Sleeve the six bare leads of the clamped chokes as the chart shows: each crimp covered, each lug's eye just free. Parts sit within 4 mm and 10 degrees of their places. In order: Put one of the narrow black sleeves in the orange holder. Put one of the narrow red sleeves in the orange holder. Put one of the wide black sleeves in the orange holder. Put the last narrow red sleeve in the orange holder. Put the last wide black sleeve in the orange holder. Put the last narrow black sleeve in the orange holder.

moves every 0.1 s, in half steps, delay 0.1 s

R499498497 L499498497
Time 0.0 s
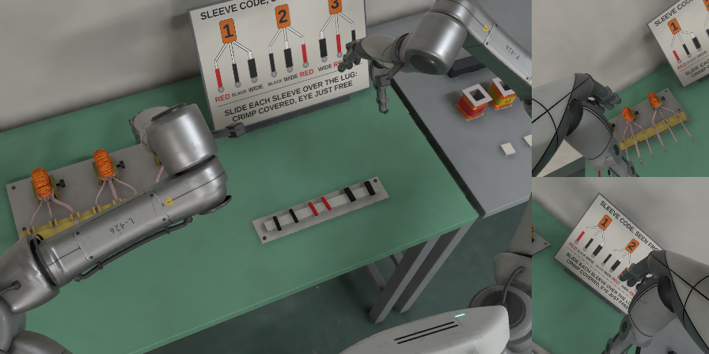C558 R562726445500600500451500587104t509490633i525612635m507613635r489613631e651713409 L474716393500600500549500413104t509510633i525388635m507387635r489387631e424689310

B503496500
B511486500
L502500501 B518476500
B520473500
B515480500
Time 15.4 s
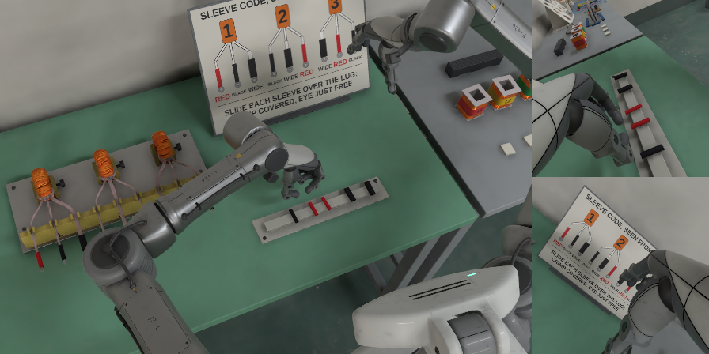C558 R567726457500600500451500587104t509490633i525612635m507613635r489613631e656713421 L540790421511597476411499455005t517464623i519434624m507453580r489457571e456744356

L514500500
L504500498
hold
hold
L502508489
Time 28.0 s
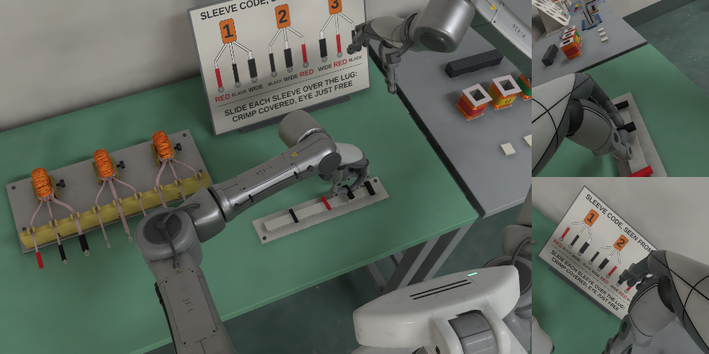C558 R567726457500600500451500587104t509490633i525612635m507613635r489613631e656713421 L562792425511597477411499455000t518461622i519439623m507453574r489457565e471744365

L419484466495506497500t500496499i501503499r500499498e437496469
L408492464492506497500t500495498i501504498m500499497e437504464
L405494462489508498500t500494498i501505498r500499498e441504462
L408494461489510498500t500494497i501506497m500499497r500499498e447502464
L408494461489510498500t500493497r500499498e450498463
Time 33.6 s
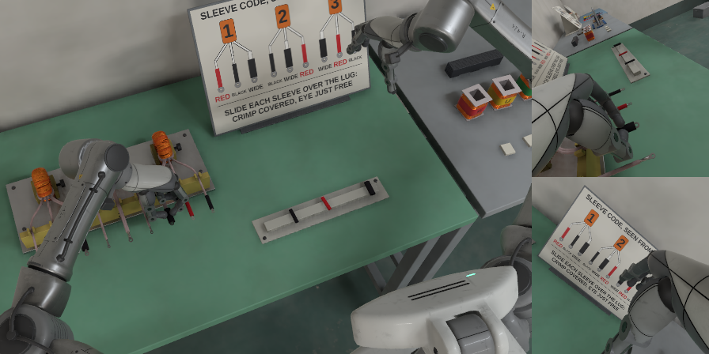C558 R567726457500600500451500587104t509490633i525612635m507613635r489613631e657713421 L467788405519596479410508458000t518460622i519439624m507451568r489453561e425742321

L498498503501500498500t500501500i500499500
L499498502
Lt500501500i500499500
Lt500502500i500499500
Lt500503500i500497500
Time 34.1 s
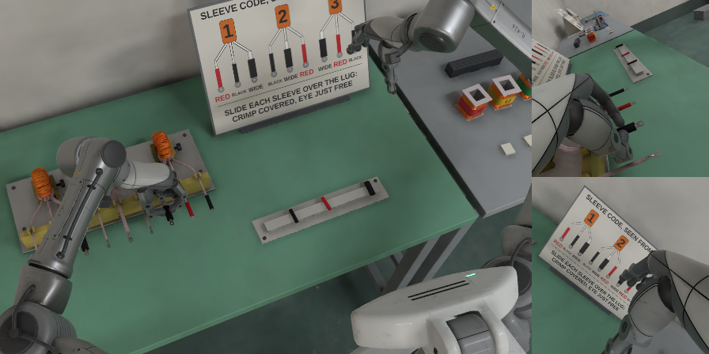C558 R567726457500600500451500587104t509490633i525612635m507613635r489613631e657713421 L466788406519596480410509458001t518462622i519438624m507451568r489453561e425743322

Lt499506500i499494500m500501503r500501503
Lt499504500m500502507r500501505
Lm500502508r500501506
Lm500501508r500501506
L499490497r500502505
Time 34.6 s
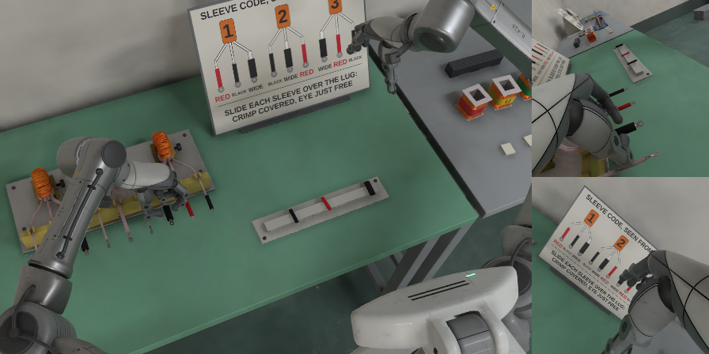C558 R567726457500600500451500587104t509490633i525612635m507613635r489613631e657713421 L466788406519596480410509458008t517467622i518432624m507453577r489455567e425743322

L502476497m500500503r500502504
L521466502e502482511
L543464508i500502500m499500501e506480519
L568476515499498502500t500499500i500502499
L585492517499498504500t500495499i500506498m500499499r500500499
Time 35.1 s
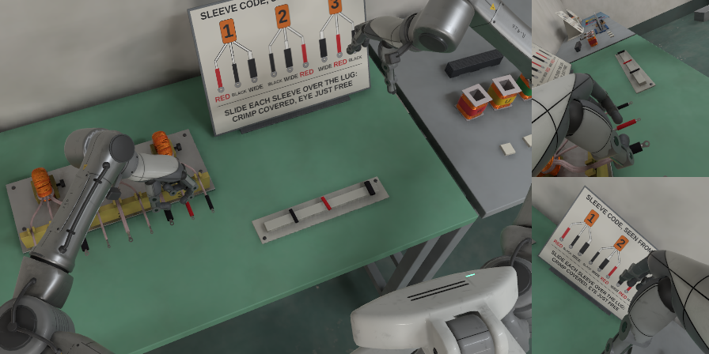C558 R567726457500600500451500587104t509490633i525612635m507613635r489613631e657713421 L475781408519596479410508457007t517467622i518433624m506454580r489457571e426739325

L594500518499498504500t500498500i500501500m500499501r500500501
L594502518499496502500t500497499i501504499m500499500r500500499
L594504518499496502500t500501501i500499501m500500501r500500501e532504546
L594506518501498503500e533502544
L594508518501498503500m500500501e537506545
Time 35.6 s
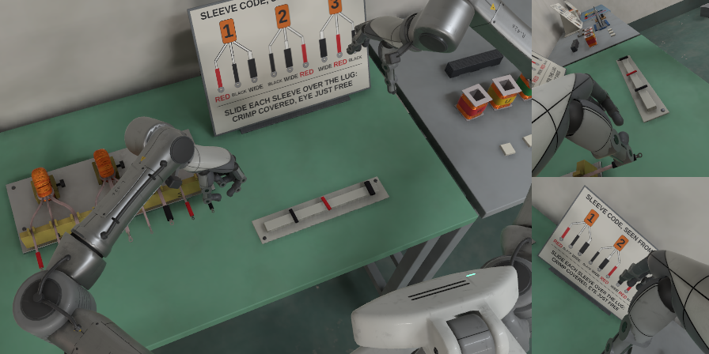C558 R567726457500600500451500587104t509490633i525612635m507613635r489613631e657713421 L501782414516596478411504455004t517464622i519435624m507453580r489457571e434740336

L592510517501496503500e542508548
L592514517e543510544
L592516517501498503500
L591514519501496503500
L590514518501496503500
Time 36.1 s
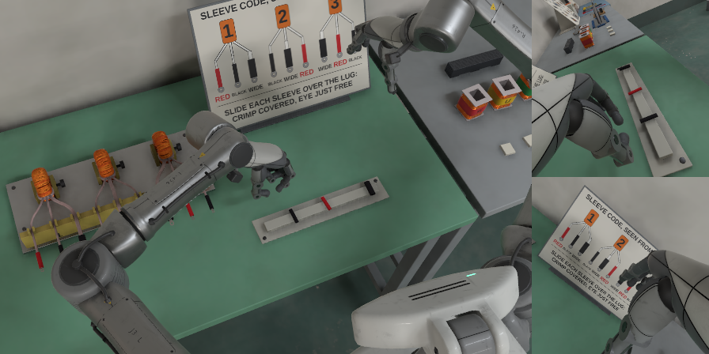C558 R567726457500600500451500587104t509490633i525612635m507613635r489613631e657713421 L527786420513596477412501453005t517465622i519434624m507453580r489457572e447741350

L582512515
L575512515502498501500
L561510513502498501500
L551508510502498501500
L539506507e529500517
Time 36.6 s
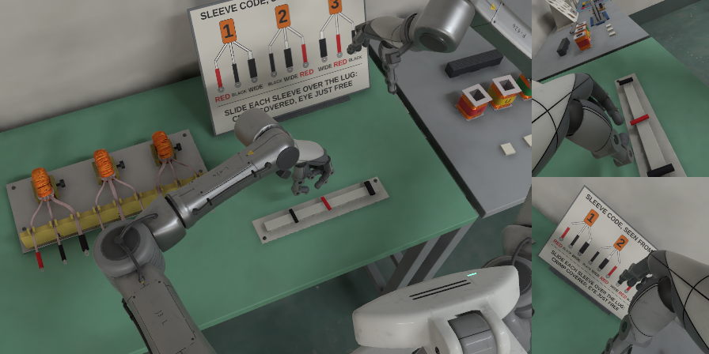C558 R567726457500600500451500587104t509490633i525612635m507613635r489613631e656713421 L546790424512597477413499451005t517465622i519434624m507453580r489457572e460743359

L527504504
L513500499
L504498498
hold
hold
L503508488
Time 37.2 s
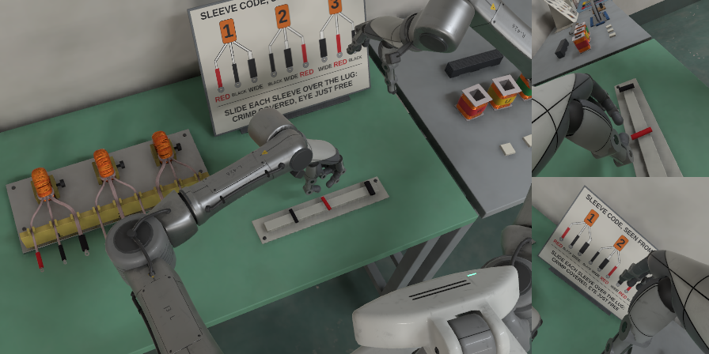C558 R567726457500600500451500587104t509490633i525612635m507613635r489613631e656713421 L550791425512597477413499451005t517465622i519434624m507453580r489457572e462742361

L506518480
L507522478
L509522480
L506520485
L502516489t500498500i500502500
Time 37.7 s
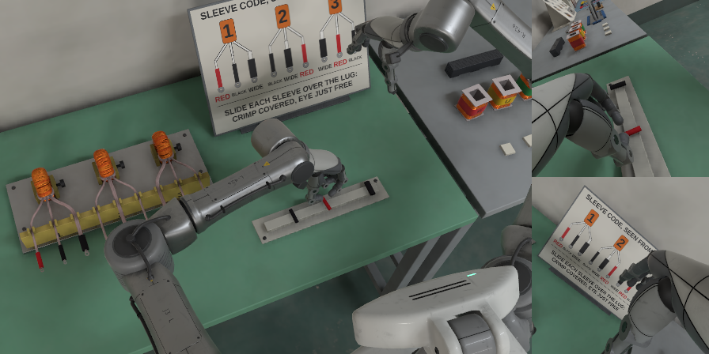C558 R567726457500600500451500587104t509490633i525612635m507613635r489613631e656713421 L552796421512597477413499451005t517465622i519434624m507453580r489457572e462747359

L502510494t501495500i500505500
L501504496t501495500i500505500
Lt501495500i501505500
Lt501495500i501505500
Lt501495500i501505500
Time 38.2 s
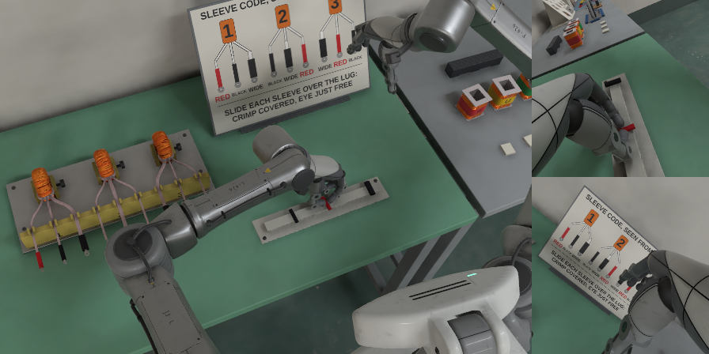C558 R567726457500600500451500587104t509490633i525612635m507613635r489613631e656713421 L553798420512597477413499451000t518459622i519440624m507453580r489457572e462748359

Lt500499499i500501499
L499498497t500496498i500503498m500500499r500500498
L499490497i500504497m500500496r500500497
L497478498t500495498r500500497
L482464490t501494498i501505498m500500497r500500497
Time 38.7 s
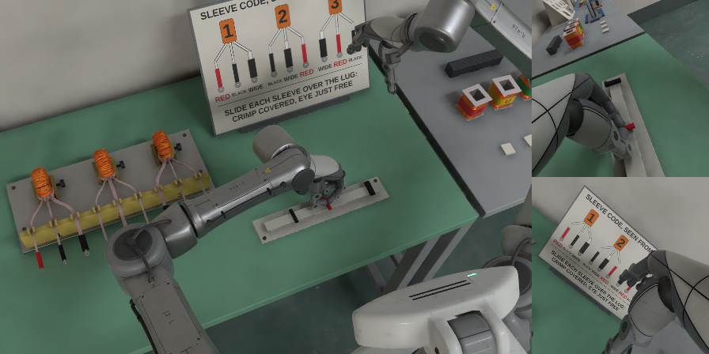C558 R567726457500600500451500587104t509490633i525612635m507613635r489613631e656713421 L553797420512597477413499451000t518458622i519441623m507453578r489457569e461747359

L465458484498500499500t500496499i500503499m500500497r500500497
L440470474496502499500m500500497r500500497
L422486466494506498500t500495498m500500497r500499497e449488468
L414494463492508497500t500494498i501505498m500500497r500499497
L411494464492510497500t500494497i501505497m500500497r500499497
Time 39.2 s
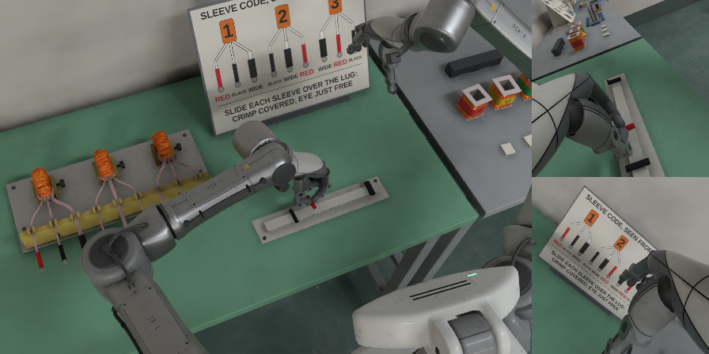C558 R567726457500600500451500587104t509490633i525612635m507613635r489613631e656713421 L538790414512596475412499453000t518457623i519441624m507453573r489456565e448743351

L411494464491510496500t500493497i501506497m500500497r500499497
L409496462489510498500t500492496i501507496m500500497
L409494462489510498500t500492497m500499497r500499498
L409494462489510498500t500492497r500499499
L409494462489510498500t500492497r500499499e469488467
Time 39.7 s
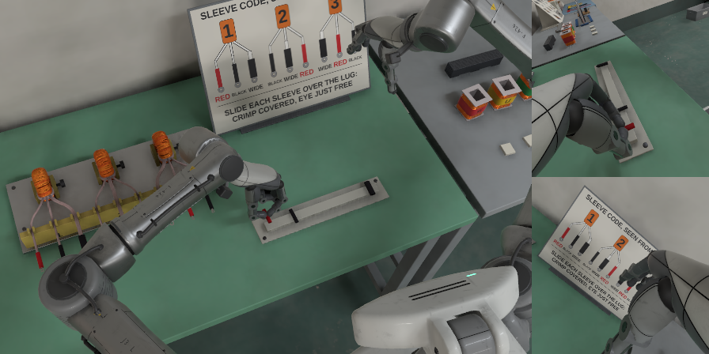C558 R567726457500600500451500587104t509490633i525612635m507613635r489613631e657713421 L514788404513593466408499461000t518457622i519442623m507452568r489454561e436743338

L409494462489510498500
L408494464489510498500
L409496462489512498500
L411494464489512498500t500492497i501507497
L414496463489510498500t500492497
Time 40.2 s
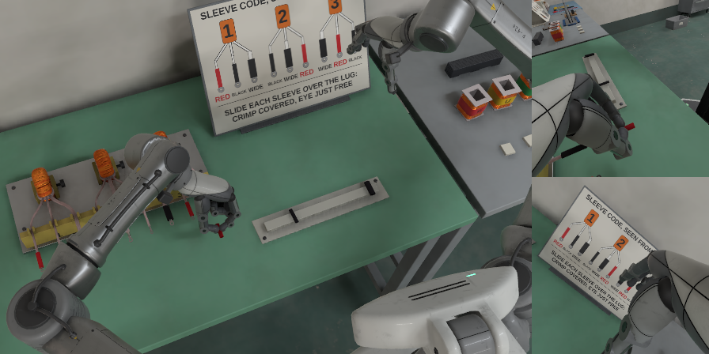C558 R567726457500600500451500587104t509490633i525612635m507613635r489613631e657713421 L489787394511590458404498471000t518457623i519442623m507452568r489454560e428740328

L417496465491510499500t500492497
L422494469492508497500t500492496e489488485
L431496473494506498500t500492496e491488489
L440498481496504499500t500492496e494492491
L452500492t500492496
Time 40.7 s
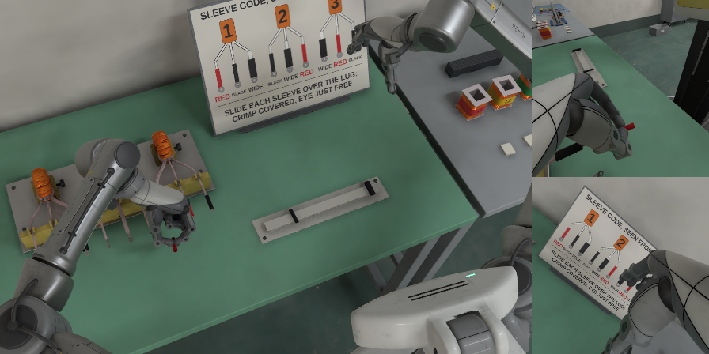C558 R567726457500600500451500587104t509490633i525612635m507613635r489613631e657713421 L468786386511587452403499477000t518457623i519442624m507452568r489454560e424738321

L464502500t500493497i501506497
L478502507t500493497
L490502510t500495498i501504498
L497500508t500497498i501502499m500500501r500500501
Lt500496498m500500502r500501502
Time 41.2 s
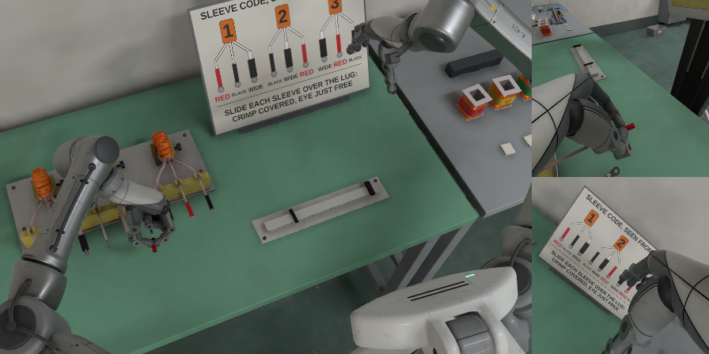C558 R567726457500600500451500587104t509490633i525612635m507613635r489613631e657713421 L461787387511586451403499477000t518457623i519442624m507452568r489454560e425738323

Lt499496498m500501503r500501503
L501500496t500496499m500501503
L499500497
L497500505502498501500
L497500512
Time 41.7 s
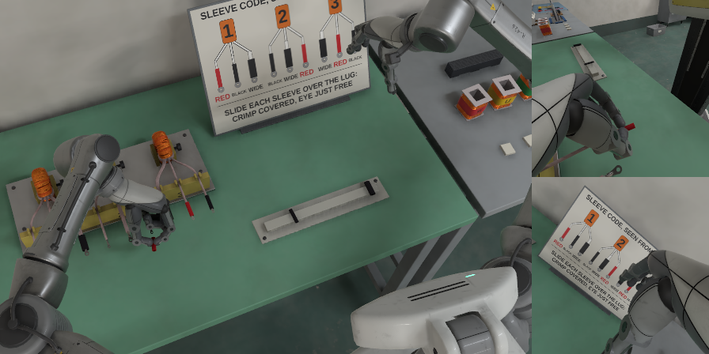C558 R567726457500600500451500587104t509490633i525612635m507613635r489613631e657713421 L461787387510587451403499477000t518457623i520441624m507453572r489455563e425738323

L497500512
L497498508
L499500502
L500502500
L503502499
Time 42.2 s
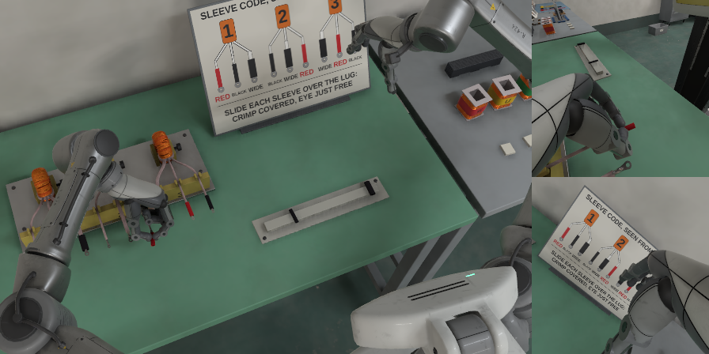C558 R567726457500600500451500587104t509490633i525612635m507613635r489613631e657713421 L460787390510587451403499477000t518457623i520441624m507453572r489455563e427738326

L503502499502498501500
L503502499511490505500
L502500497520482506500
L502500494525480505500
L501498496525480505500
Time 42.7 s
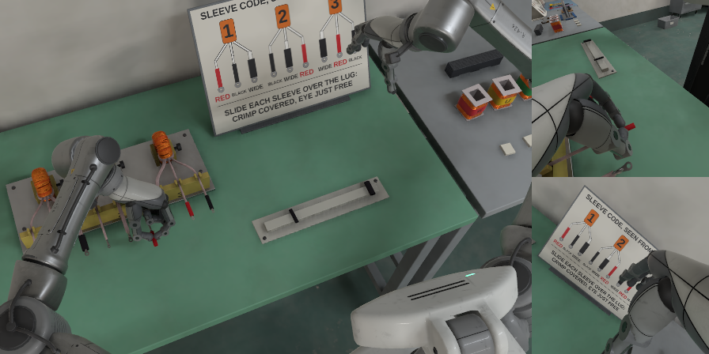C558 R567726457500600500451500587104t509490633i525612635m507613635r489613631e657713421 L460788391511591461405498468000t518458623i520441624m507453572r489455563e422738317

L500498500522482507500t500495498i500504498
L498500503517486507500t500496498m500500499
Lt500496498i500503499
L500498500503498499500t500496498m500499500
Lt500496498m500500501
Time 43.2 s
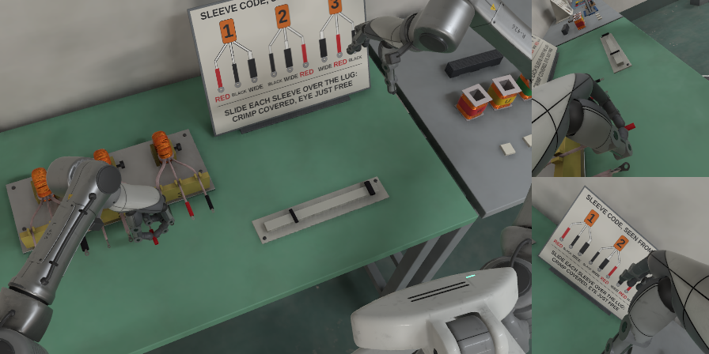C558 R567726457500600500451500587104t509490633i525612635m507613635r489613631e657713421 L460788392510597476410499457000t518458623i519441624m507453571r489455563e419738310

Lt500496498r500500501
Lt500495498i501504498
L500498500t500494497i501505497m500499499r500500499
L498498503501500498500t500493497m500499498r500499498
L497500505t500493497m500499497r500499497
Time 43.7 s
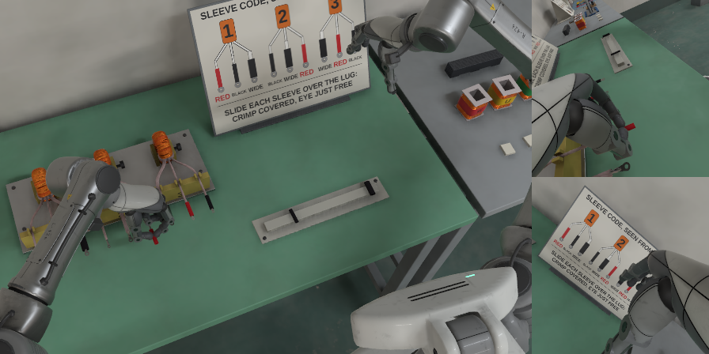C558 R567726457500600500451500587104t509490633i525612635m507613635r489613631e657713421 L460788392510597477410499456000t518458622i520442623m507452571r489455563e419738310

L494500508501500498500t500493497
L494498513t500493497m500500498
L494498515501500498500t500494497r500500499
L493498517t500494497
L492498516501500498500t500493497i501505498e508496520
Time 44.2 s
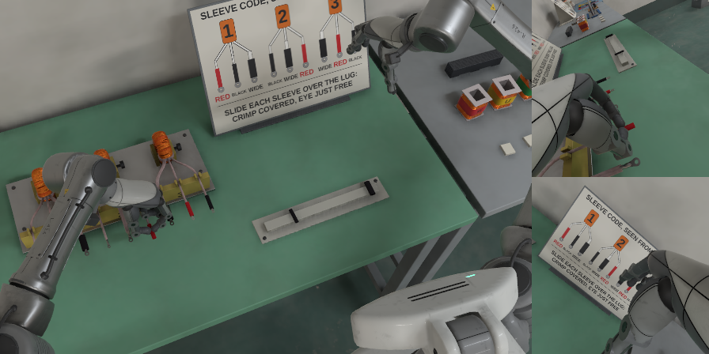C558 R567726457500600500451500587104t509490633i525612635m507613635r489613631e657713421 L458788396512597477410501456000t518458622i520442623m507452568r489454561e421739313

L493498514t500493497
L495498511501500498500t500495498i500504498
L497498508t500498499i500501499
L498498503t500501500i500499500
hold
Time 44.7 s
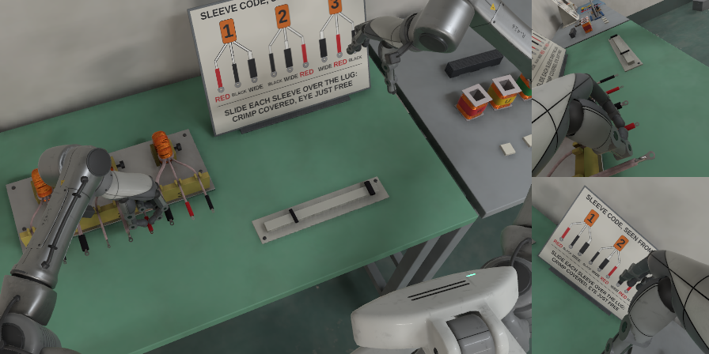C558 R567726457500600500451500587104t509490633i525612635m507613635r489613631e657713421 L457788400514596478410503457000t518458622i519441623m507452568r489454560e422739316

Lt500501500i500499500
L501500498t500502500i500498500
Lt499504500i499496500
Lt499505500i499495500m500501504r500501503
Lm500501507r500502506
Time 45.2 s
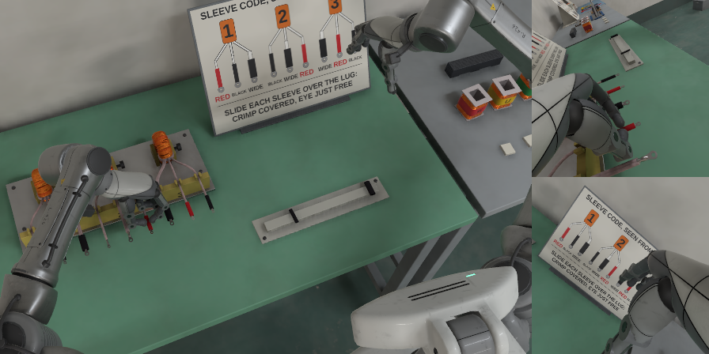C558 R567726457500600500451500587104t509490633i525612635m507613635r489613631e657713421 L457789400514597478410503456000t518461622i519438623m507452568r489454560e422739316

Li500497500m500502508r500503507
L499490497t499504500i499497500m500500507r500501506
L499478497t499505500i499497500m500500502r500501505
L513468502m500500502
L538462509t500501500m499500502r500500502
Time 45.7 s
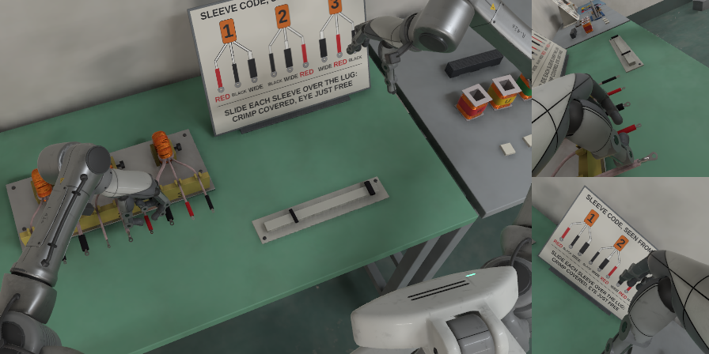C558 R567726457500600500451500587104t509490633i525612635m507613635r489613631e657713421 L457786400514597478410503456008t517467622i518432623m507453577r489457570e422737317

L564470517
L584486523m500499502
L596498526500502500500e525504546
L598500526502502501500e529502554
L598500526502502501500e531506550
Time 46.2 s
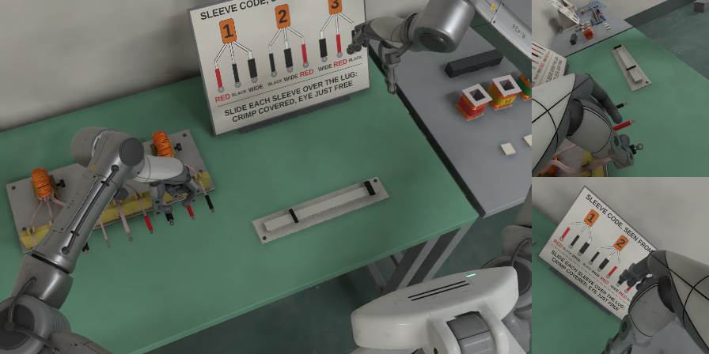C558 R567726457500600500451500587104t509490633i525612635m507613635r489613631e657713421 L477781407513597477410502457009t517467622i518431623m507453580r489456571e427736327

L598500526e536510554
L598504526500502500500e541506557
L596504526
L597506525
L598508526502502501500
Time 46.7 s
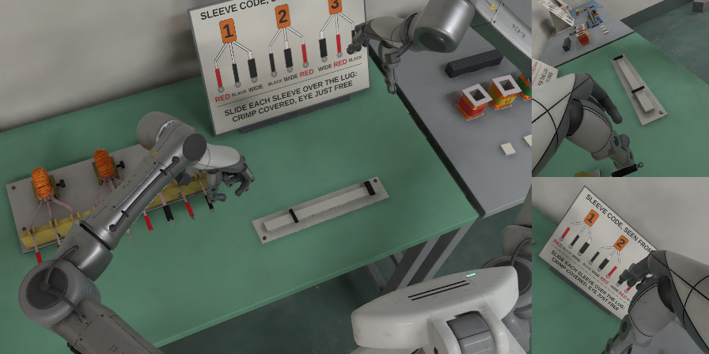C558 R567726457500600500451500587104t509490633i525612635m507613635r489613631e657713421 L504782415511597476409501459009t517467622i518431623m507453580r489456571e438738342

L598510526
L596510526503502499500
L596508526501502498500e565504554
L595510524500502500500
L597510525
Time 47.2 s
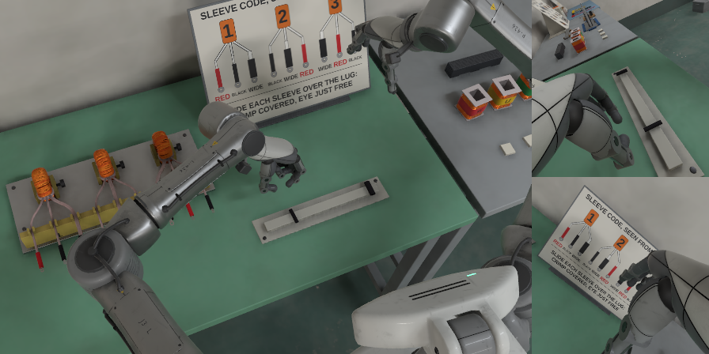C558 R567726457500600500451500587104t509490633i525612635m507613635r489613631e656713421 L532785423510596475408500461009t517467622i518431623m507453580r489456571e455739357

L596510526
L596508526502502501500
L594510525
L590510525e584500533
L582508522503502499500e582494529
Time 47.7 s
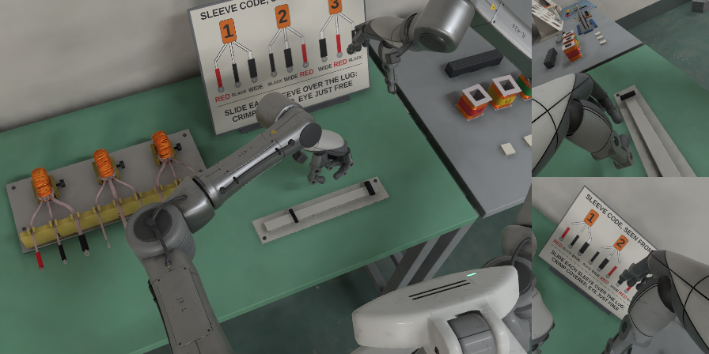C558 R567726457500600500451500587104t509490633i525612635m507613635r489613631e656713421 L558789431509596475407499463009t517467622i518431623m507453580r489456571e477740368

L570506518
L556504514
L541504511
L530502509
L519500504
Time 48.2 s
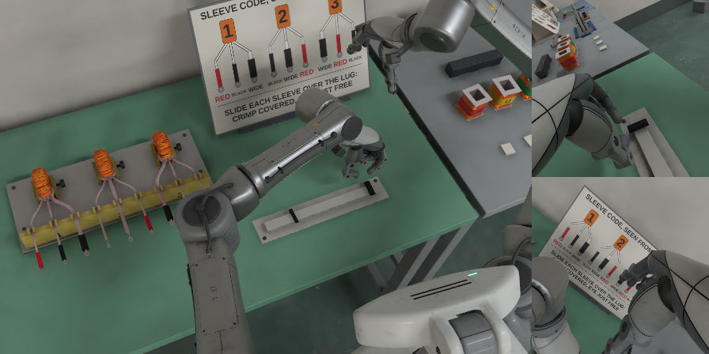C558 R567726457500600500451500587104t509490633i525612635m507613635r489613631e656713421 L575791436509596475407499464009t517467622i518431623m507453580r489456571e493739372

hold
hold
hold
hold
L503506488
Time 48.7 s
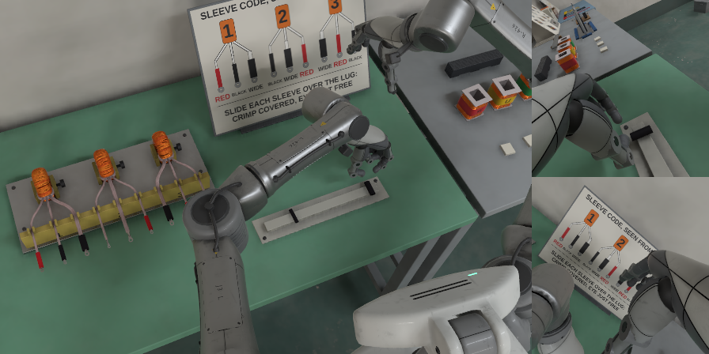C558 R567726457500600500451500587104t509490633i525612635m507613635r489613631e656713421 L576791436509597476407499464009t517467622i518431623m507453580r489456571e494739373

L505516479
L506520477
L505522479
L505520482
L503516488t500499500i500501500
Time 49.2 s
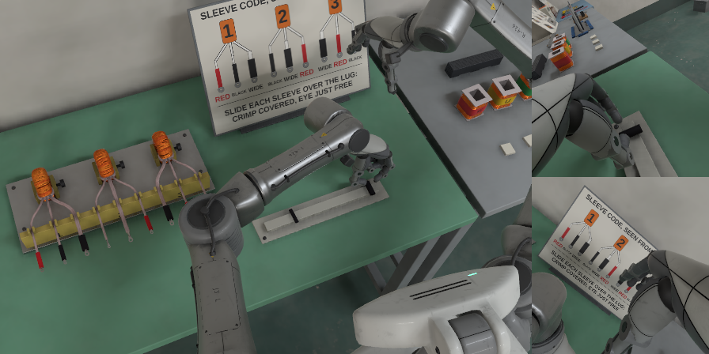C558 R567726457500600500451500587104t509490633i525612635m507613635r489613631e656713421 L578796432509597476407499463009t517467622i518431623m507453580r489456571e491744371

L500510493t501496500i501504500
L498504496
Lt501496500i501505500
Lt501496500i500504500
Lt501496500i500504500
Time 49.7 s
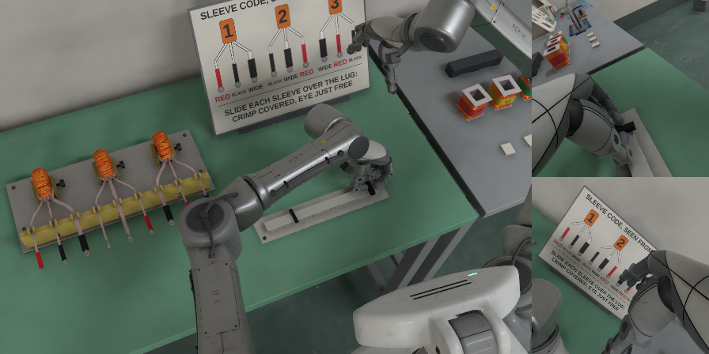C558 R567726457500600500451500587104t509490633i525612635m507613635r489613631e656713421 L578798431509597476407499463002t517463622i519436623m507453580r489456571e491745371

Lt499500500i499500500
Lt500498499i500503498m500500499r500500499
L499490497t500497499i501504498m500500497r500500497
L496476495t500496499i501505498
L481464489t500496499m500500497r500500497e478480500
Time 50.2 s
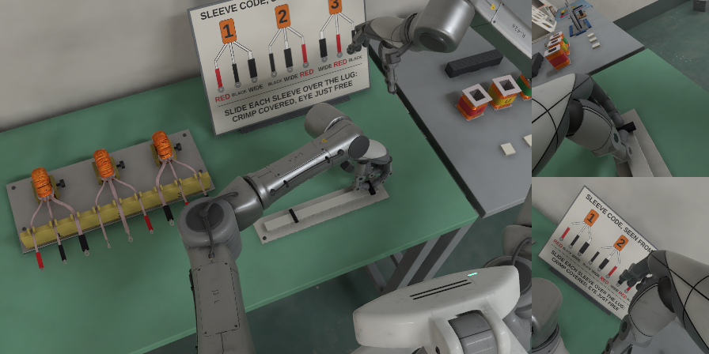C558 R567726457500600500451500587104t509490633i525612635m507613635r489613631e656713421 L578796431509597476407499463000t518461622i519439623m507453577r489456569e491744371

L462460481t500495499i500504499m500500497r500500497e457478495
L437470472t500496499m500500497r500500497e435490485
L418486464496502499500t500495498m500500497r500500497e423500474
L409494460494502498500t500495498i501505497m500500497r500499497
L407494459494504498500t500494498i501506497m500500497r500499497
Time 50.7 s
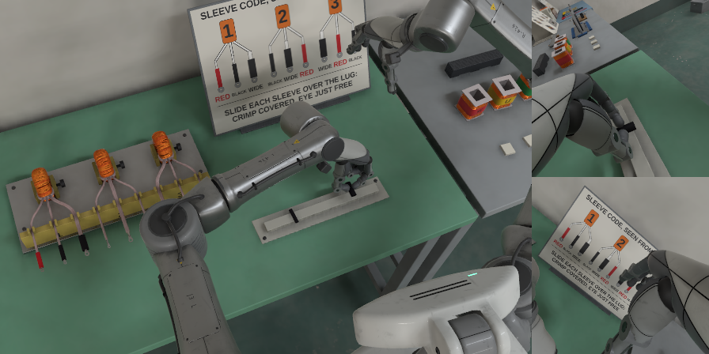C558 R567726457500600500451500587104t509490633i525612635m507613635r489613631e656713421 L560790424509596475407499464000t518460622i519439623m507452573r489456564e471741365

L406494460491504499500t500493498i501507497m500500497
L406496460491504499500t500493498m500500497r500499498
L404494459491506499500t500493498m500500497e438502460
L404496459491506499500t500493497m500499498r500499498e442498461
L406496460492504497500e443500456
